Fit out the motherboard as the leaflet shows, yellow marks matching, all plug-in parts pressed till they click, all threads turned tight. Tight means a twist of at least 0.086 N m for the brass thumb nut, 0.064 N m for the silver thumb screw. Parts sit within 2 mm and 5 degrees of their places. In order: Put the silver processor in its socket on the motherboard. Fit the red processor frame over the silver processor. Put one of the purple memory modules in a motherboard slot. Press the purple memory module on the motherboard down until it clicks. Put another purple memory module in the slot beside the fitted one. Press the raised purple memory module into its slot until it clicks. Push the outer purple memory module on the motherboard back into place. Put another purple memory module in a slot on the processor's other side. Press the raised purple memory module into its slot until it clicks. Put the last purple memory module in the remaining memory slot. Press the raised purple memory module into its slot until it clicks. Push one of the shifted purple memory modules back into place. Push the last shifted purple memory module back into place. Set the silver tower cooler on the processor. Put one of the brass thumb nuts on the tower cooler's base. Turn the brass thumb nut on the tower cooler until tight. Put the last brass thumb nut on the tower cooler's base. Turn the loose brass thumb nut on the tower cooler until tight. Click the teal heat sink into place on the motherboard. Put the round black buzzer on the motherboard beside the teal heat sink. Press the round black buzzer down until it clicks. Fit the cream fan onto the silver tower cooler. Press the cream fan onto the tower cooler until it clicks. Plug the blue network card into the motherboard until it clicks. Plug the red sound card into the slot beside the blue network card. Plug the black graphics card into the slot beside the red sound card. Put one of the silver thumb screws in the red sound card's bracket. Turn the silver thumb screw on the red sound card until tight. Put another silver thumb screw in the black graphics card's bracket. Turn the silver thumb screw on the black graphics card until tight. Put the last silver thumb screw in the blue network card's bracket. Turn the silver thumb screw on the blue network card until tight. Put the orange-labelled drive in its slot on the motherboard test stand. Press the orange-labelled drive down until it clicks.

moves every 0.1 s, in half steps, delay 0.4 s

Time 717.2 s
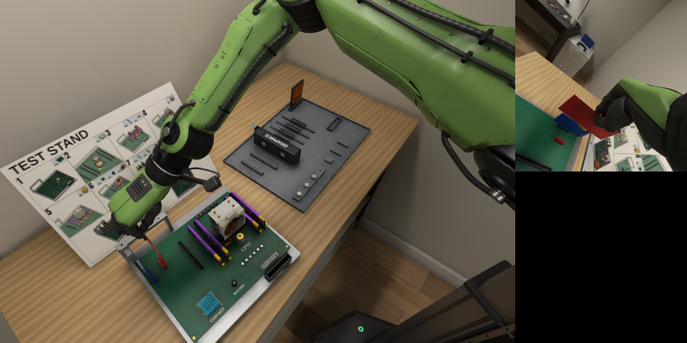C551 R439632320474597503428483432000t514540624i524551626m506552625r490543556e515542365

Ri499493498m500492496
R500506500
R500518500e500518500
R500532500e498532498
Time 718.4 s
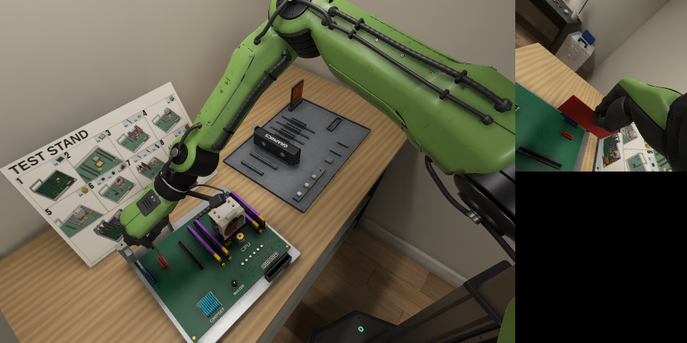C551 R440645321474596504428484433000t515539624i525551626m507552625r490543556e515553365

R496528496e498534498
hold
hold
hold
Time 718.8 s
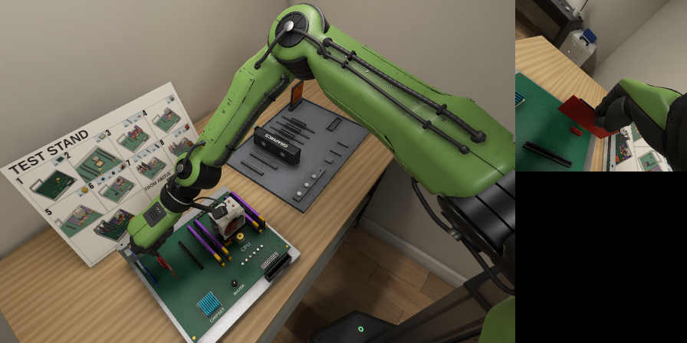C551 R440655321474596504428484433000t515539624i525551626m507552625r490543556e515563365

hold
R500502500
R500502502
R498498504500498500500
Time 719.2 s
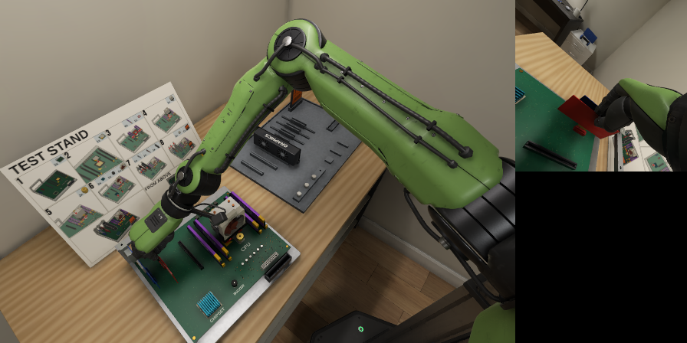C551 R439658320474596504428483433000t515539624i525551626m507552625r490543556e515567365

R496496506
hold
R500500502
hold
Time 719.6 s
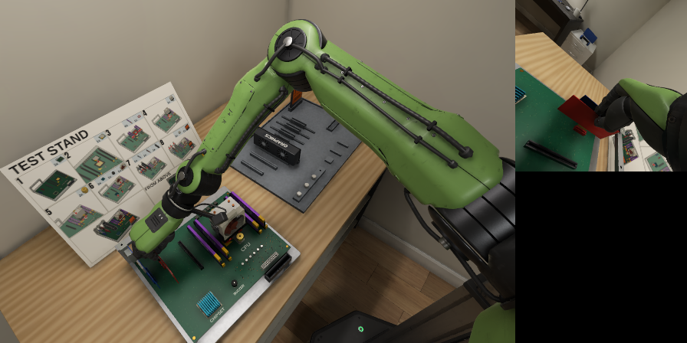C551 R440658320474596504428483433000t515539624i525551626m507552625r490543556e515568365

R500500500
R500500500500498502500
R502502504496494506500
R504502506494494508500
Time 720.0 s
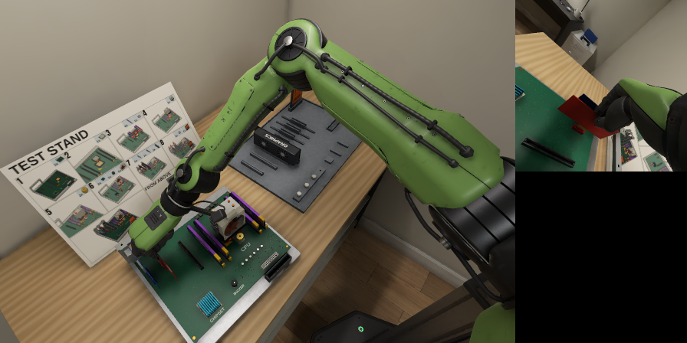C551 R439658321474596503429483432000t515539624i525551626m507552625r490543556e515567365

R504500504496496504500
hold
Rt503515494m498491495
hold
